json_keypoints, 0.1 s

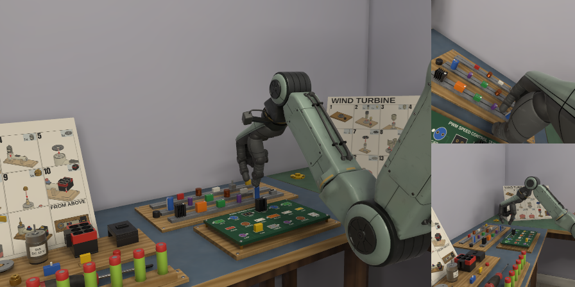R 586 -303 849, 6 -3 -100, 85 -52 7, 11, tips 20 35 149, 21 78 150, 8 52 90, -13 48 79. Base. Camera 130 513 1104, 56 -81 -18, -83 -56 -4
{"arm": {"points": [578.3, -299.5, 969.0, 572.1, -294.7, 848.2, 598.9, -310.9, 850.3], "thumb": [19.5, 34.5, 148.9], "index": [20.9, 77.9, 150.1], "middle": [8.1, 52.1, 89.8], "ring": [-13.3, 48.3, 79.5]}, "base": [0.0, 0.0, 0.000]}

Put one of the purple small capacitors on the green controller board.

{"arm": {"points": [613.4, -319.3, 952.0, 607.5, -314.6, 831.2, 634.3, -330.9, 833.4], "thumb": [19.5, 34.7, 148.9], "index": [20.8, 77.7, 150.1], "middle": [8.0, 52.6, 89.4], "ring": [-13.3, 48.3, 78.9]}}
